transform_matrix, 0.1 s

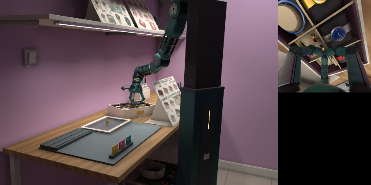R 451 44 67, 0 1 -100, 57 -82 0, 11, tips 0 -15 137, 9 5 134, -14 8 136. Base. Camera -1090 1134 489, 80 -58 -17, -58 -81 2
matrix: 0.825 0.566 0.002 0.451 0.566 -0.825 0.006 0.044 0.006 -0.004 -1.000 0.067; gripper: 0.011; thumb: 0.000 -0.015 0.137; index: 0.009 0.005 0.134; middle: -0.014 0.008 0.136
base: 0.000 0.000 0.000

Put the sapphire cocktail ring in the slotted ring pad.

matrix: 0.804 0.594 -0.031 0.451 0.594 -0.804 -0.004 0.047 -0.027 -0.016 -1.000 0.064; gripper: 0.000; thumb: 0.000 -0.012 0.135; middle: -0.010 0.005 0.133
